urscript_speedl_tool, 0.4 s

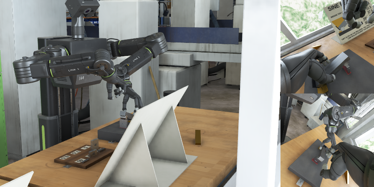R -106 350 1646, 3 100 5, 49 -6 87, 11, tips 15 22 91, 14 56 91, 6 36 62, -8 33 55, -18 33 50. L -47 430 1742, -14 93 -33, -86 5 50, 37, tips 12 -15 104, 18 -64 105, 3 -64 105, -11 -64 103, -23 -66 92. Base. Camera 525, 0 19 98, 100 1 0

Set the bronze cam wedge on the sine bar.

speedl(in_tool([0.000, 0.000, 0.000, 0.00, 0.00, 0.00]), a=5) # right
rq_move(218) # right
set_thumb([0.000, 0.000, 0.000]) # right
set_index([0.000, 0.000, 0.000]) # right
set_middle([0.000, 0.000, 0.000]) # right
set_ring([0.000, 0.000, 0.000]) # right
set_little([0.000, 0.000, 0.000]) # right
speedl(in_tool([-0.142, -0.066, -0.116, 0.02, -0.11, -0.09]), a=5) # left
rq_move(138) # left
set_thumb([0.000, 0.000, 0.000]) # left
set_index([0.000, 0.000, 0.000]) # left
set_middle([0.000, 0.000, 0.000]) # left
set_ring([0.000, 0.000, 0.000]) # left
set_little([0.000, 0.000, 0.000]) # left
set_base([0.000, 0.000, 0.000])
